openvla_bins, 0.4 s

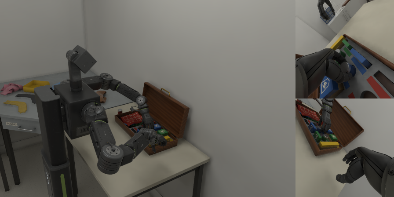R 53 271 1551, 9 81 57, 52 -53 67, 43, tips 12 12 104, 18 67 105, 3 68 105, -11 68 102, -24 69 92. L -11 214 1881, -2 90 43, -44 -39 81, 30, tips 13 -19 104, 18 -61 105, 3 -62 105, -10 -56 102, -23 -58 92. Base. Camera 1048, 2 -91 -42

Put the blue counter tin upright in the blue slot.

128 128 128 128 128 128 138 128 128 128 128 128 128 128 128 128 128 128 128 128 128 128 128 128 128 128 128 128 113 127 137 130 128 121 129 128 123 129 128 125 128 128 125 128 128 128 128
